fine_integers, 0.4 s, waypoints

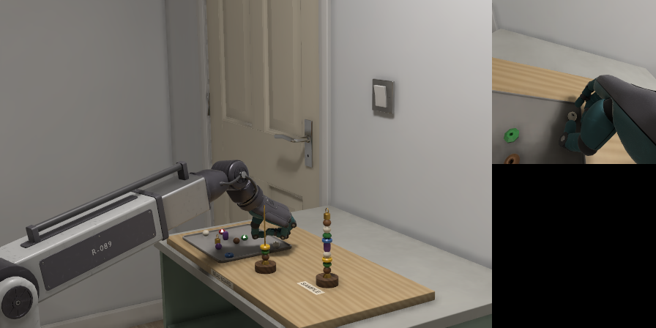R 731 236 47, 10 33 -94, 95 -31 0, 12, tips 18 26 104, 18 69 106, 6 36 87, -9 31 78, -18 32 70. Base. Camera -90 -1268 615, 44 87 -22, 89 -45 -3
73073,23553,4680,-23558,-17025,-4129,1173,1755,2604,10382,1755,6928,10566,640,3626,8671,-865,3132,7813,-1828,3220,6990,0,0,0

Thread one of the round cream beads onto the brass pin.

73767,23267,3027,-23303,-17333,-4206,433,1755,3054,10382,1854,6385,10457,637,3642,8694,-879,3108,7710,-1798,3244,7041,-8,0,0
